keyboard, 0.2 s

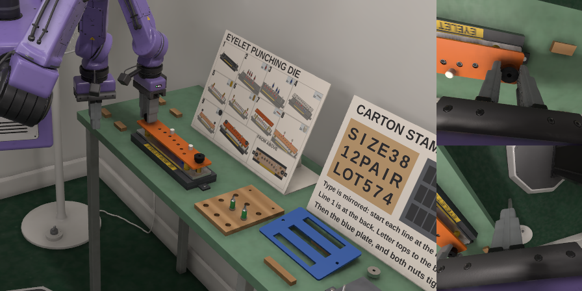R -252 775 1463, 0 100 0, -94 0 -35, 0. L -131 823 1618, 0 100 0, -58 0 81, 27. Base. Camera 902, 4 49 87, 100 -8 0

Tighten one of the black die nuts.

R> d23 f1 s4 q4 z40 L> x8
